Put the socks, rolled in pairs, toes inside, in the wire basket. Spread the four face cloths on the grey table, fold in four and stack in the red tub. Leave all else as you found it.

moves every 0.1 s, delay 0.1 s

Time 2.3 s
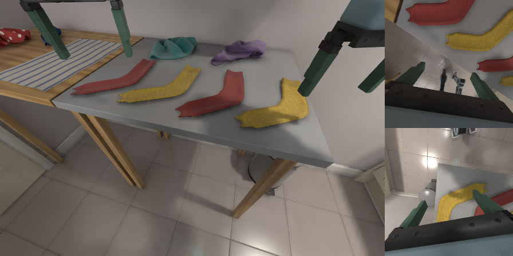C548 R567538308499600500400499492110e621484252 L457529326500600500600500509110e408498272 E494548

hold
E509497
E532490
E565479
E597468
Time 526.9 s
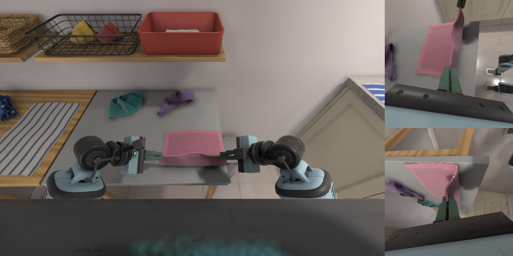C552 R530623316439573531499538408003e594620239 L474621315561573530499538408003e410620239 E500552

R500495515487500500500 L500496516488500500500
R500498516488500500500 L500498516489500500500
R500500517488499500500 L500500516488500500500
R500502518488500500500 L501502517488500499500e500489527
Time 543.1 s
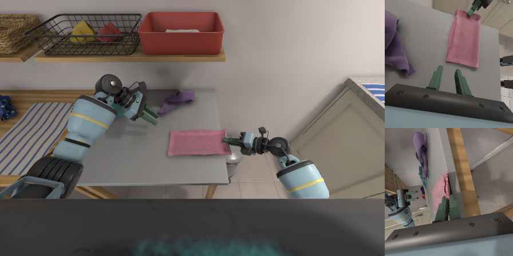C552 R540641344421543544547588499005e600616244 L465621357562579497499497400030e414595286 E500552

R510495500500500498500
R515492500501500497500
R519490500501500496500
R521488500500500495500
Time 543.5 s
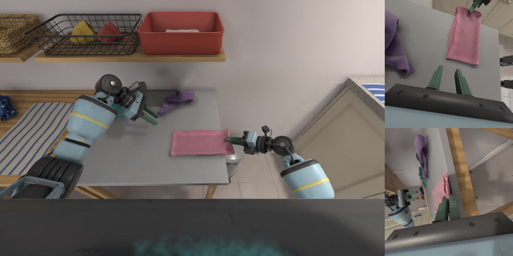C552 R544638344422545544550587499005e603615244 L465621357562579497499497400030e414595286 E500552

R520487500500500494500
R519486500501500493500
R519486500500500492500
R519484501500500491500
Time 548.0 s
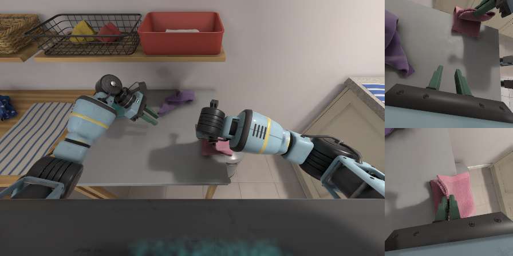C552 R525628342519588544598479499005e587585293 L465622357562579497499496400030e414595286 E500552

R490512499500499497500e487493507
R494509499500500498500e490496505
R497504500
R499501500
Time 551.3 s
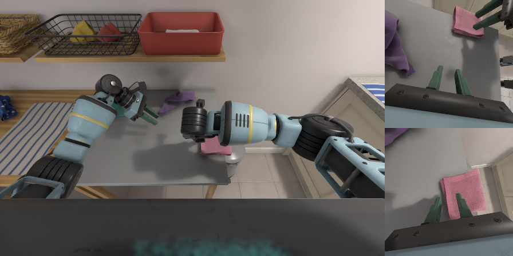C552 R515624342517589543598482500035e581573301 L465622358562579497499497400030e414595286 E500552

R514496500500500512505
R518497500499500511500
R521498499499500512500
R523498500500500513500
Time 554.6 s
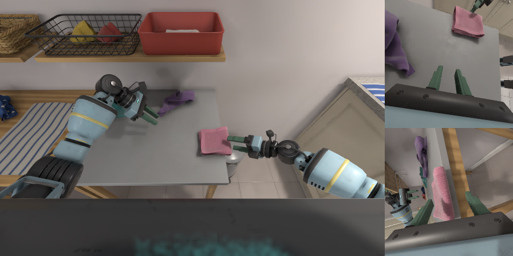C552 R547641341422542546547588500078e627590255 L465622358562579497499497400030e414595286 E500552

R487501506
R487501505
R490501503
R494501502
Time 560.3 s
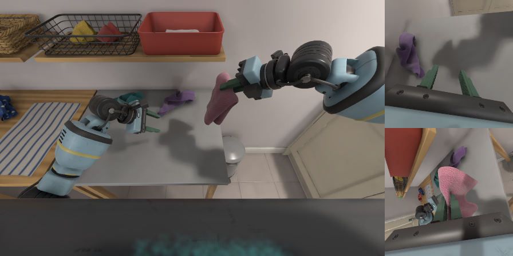C552 R528571348436562546569572500010e627551281 L468620351555576534501540408051e406606269 E500552

R494471504 L501499496506499501503
R493469506 L502499496507499501500
R493468507500500499500 L501499496507500501500
R492467507 L501499497506500501500
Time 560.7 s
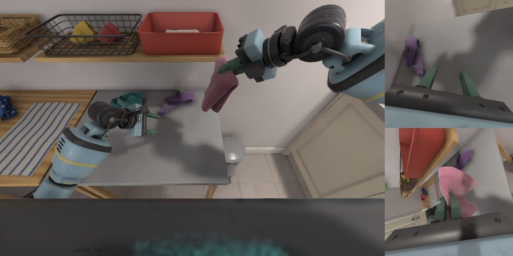C552 R525557350436562546569572500010e623546285 L469619349554573542501549413054e404608264 E500552

R492467507 L502498497506499501504
R492467508 L502499497506499501500
R492468509e486481510 L501498497505500501500
R492469509e486481509 L501499497505500501500
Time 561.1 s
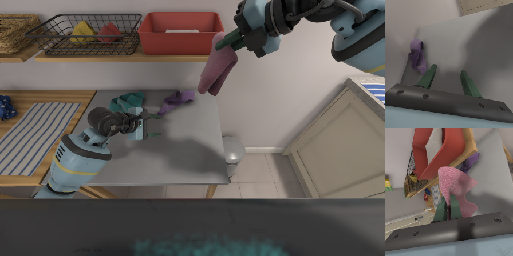C552 R522542354436562545569572500010e618539290 L470619347552570549501557418058e404610260 E500552

R492470509e486482508 L501499497505500501503
R493472508 L501499497504500501500
R493474508 L501499498504500501500
R494476507 L501499498504500500500
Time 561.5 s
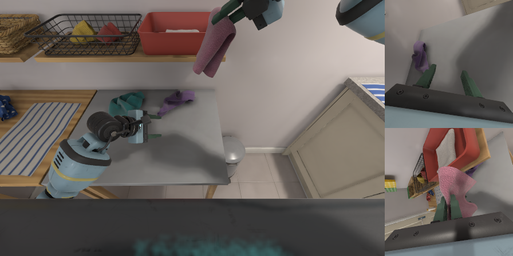C552 R518529357436562545569572500010e611531294 L470618346551567554500563422061e403611257 E500552

R495479506 L501500498503499500504
R495482506 L500500498502499501500
R496486505 L501499499502500501500
R497491504
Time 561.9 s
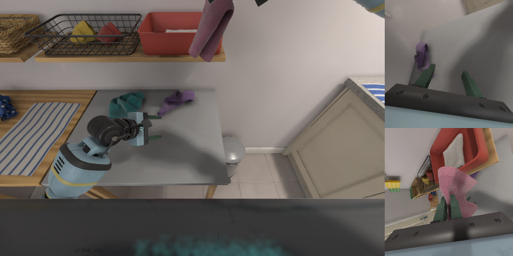C552 R516520360436562545569572500010e606526297 L470618345550565557500566425065e403612255 E500552

R498494502
L500500500
R501499500
hold
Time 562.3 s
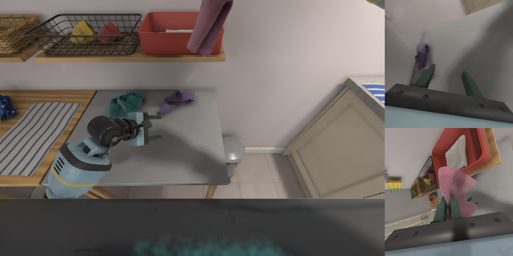C552 R515518361436562546569572500010e604524297 L470618345550565557499567425065e403612255 E500552

hold
R500500500
hold
hold
hold
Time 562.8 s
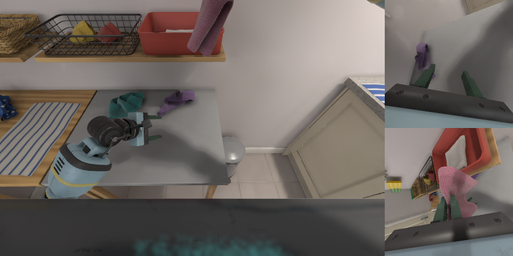C552 R515518361436562546569572500010e604524297 L470618345550565557499566425065e403612255 E500552

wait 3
E500497
E500480
E500452
E500428
E500421
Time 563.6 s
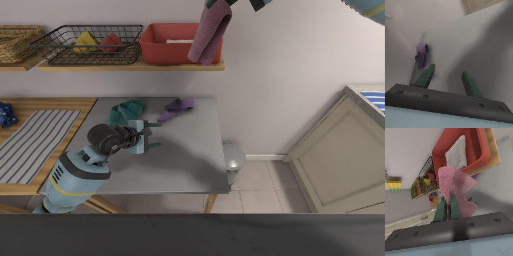C547 R515519360436562546569572500010e604525296 L470619344550565557499566425065e403613254 E500548

E500437
hold
hold
hold
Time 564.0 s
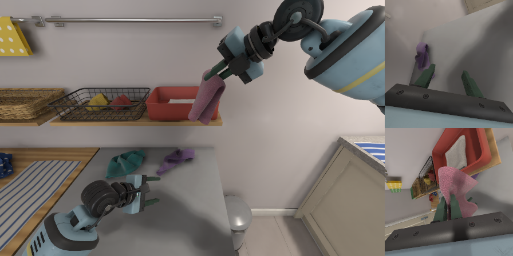C531 R515525357436562546569572500010e604531293 L470625341550565557499567425065e403619251 E500531

hold
hold
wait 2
B501502500
B504507500
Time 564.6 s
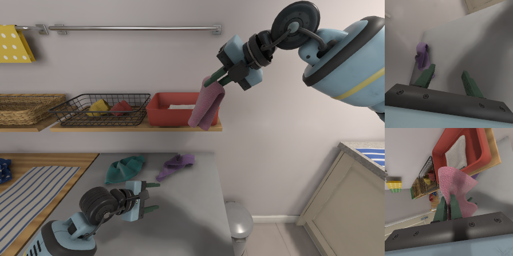C530 R515526357436562546569572500010e604532293 L470626341550565557499567425065e403620250 E500530

B508515500
B511523500
B514528500
B515530500
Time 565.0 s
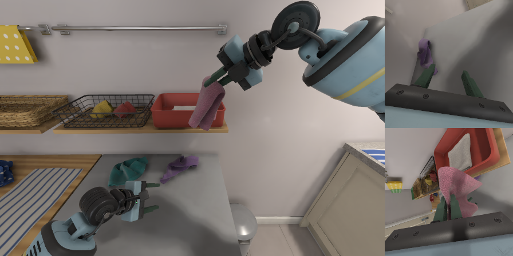C530 R515526357436562546569572500010e605532292 L470626341550565557499567425065e404620250 E500530

B516530500
L501500499501500500500 B515529500
L500500500 B512524500
L500500499500500500500 B509518500
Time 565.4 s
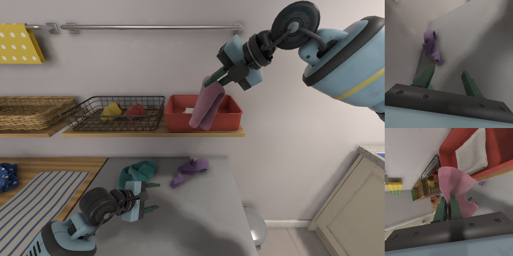C530 R515526357436562546569572500010e605532292 L471626341551564558499567426065e404620249 E500530

L501499499 B506511500
hold
hold
hold
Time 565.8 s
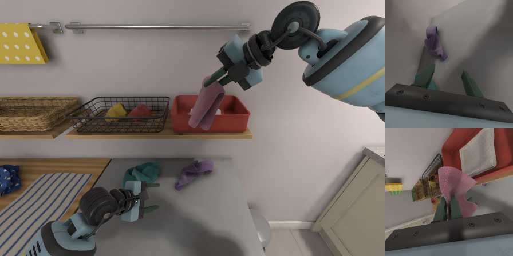C530 R515526357436562546569572500010e604532292 L470626341551564557499567426065e403620250 E500530

hold
hold
hold
hold
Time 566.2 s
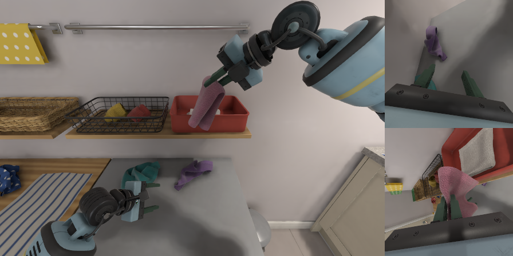C530 R515526357436562546569572500010e604532293 L470626341550564558499567426065e403620250 E500530

hold
hold
hold
hold
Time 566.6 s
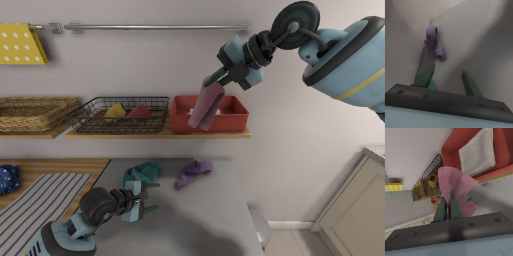C530 R515526357436562546569572500010e604532293 L470626341550564558499567426065e403620250 E500530

hold
hold
hold
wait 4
R499497503
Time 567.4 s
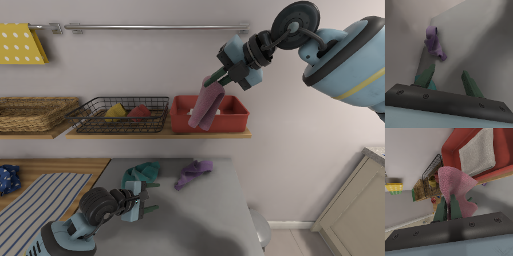C530 R515526357436562546569572500010e604532293 L470626341550564558499567426065e403620250 E500530

R499495507500500500500
R498492511
R496489515500500501500
R495488519500501502500
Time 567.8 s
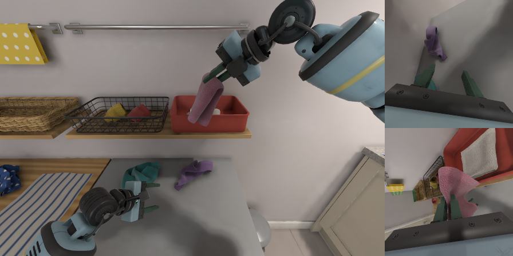C530 R515523360435561545569573500010e601531294 L470626341550564558499567426065e403620250 E500530

R496490521
R496493520
R495496519501500501500
R494499521500500502500
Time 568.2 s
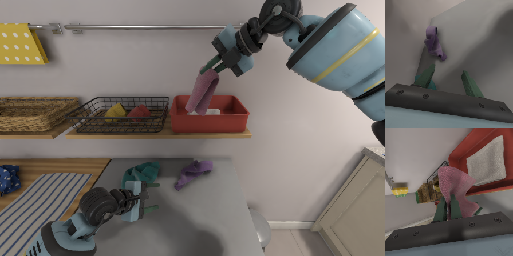C530 R513519369434560546567574500010e594528296 L470626341550564558499567426065e403620250 E500530

R494501523
R493502525500501501500
R492502524501501501500
R492503522
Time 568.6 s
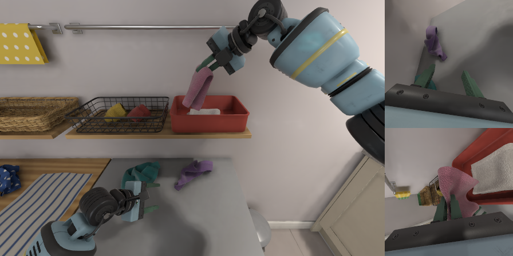C530 R510519379433558546565576499010e584527299 L470626341550564558499567426065e403620250 E500530

R492503520500500501500
R492504517
R492506514
R491510512
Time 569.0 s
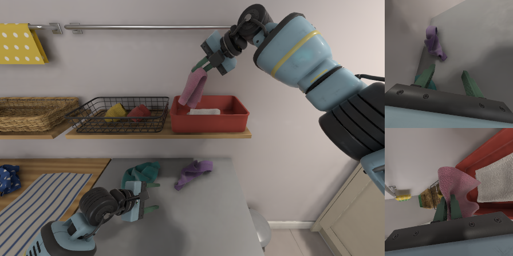C530 R507521388432558545564576500010e572526300 L470626341550564558499567426065e403620250 E500530

R490514510
R490516508
R490516506
R490514503
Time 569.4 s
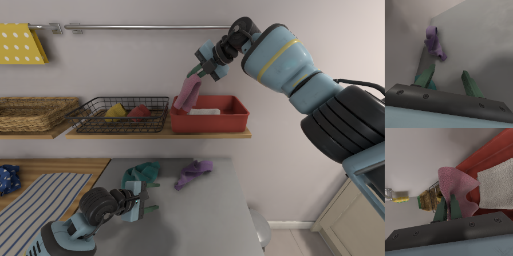C530 R502527392432557546564576500010e565527301 L470626341550564558499567426065e403620250 E500530

R490512501
R491509500
R493507500
hold
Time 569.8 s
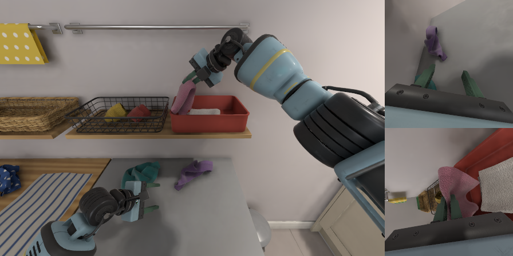C530 R498532393432557546564576500010e563530302 L470626341550564558499567426065e403620250 E500530

hold
hold
R500500500
hold
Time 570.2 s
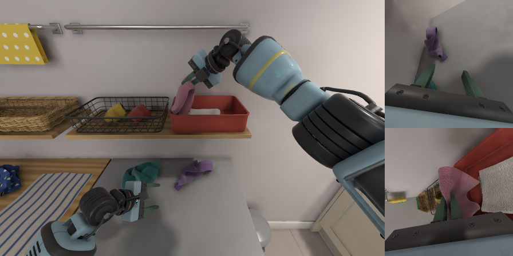C530 R498533393432557546565576499010e563531302 L470626341550564558499567426065e403620250 E500530

hold
hold
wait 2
R503504500
R505509501500500498500
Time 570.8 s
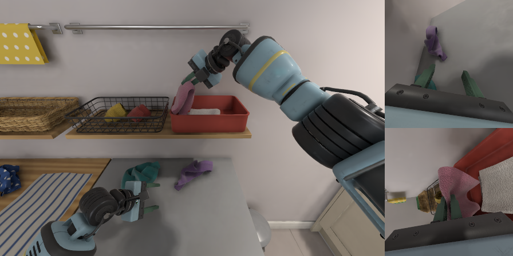C530 R498533393432557546565576500010e563531302 L470626341550564558499567426065e403620250 E500530

R508512502500500497500
R509513501500500495500
R511514500500500494500
R513514499500500493500
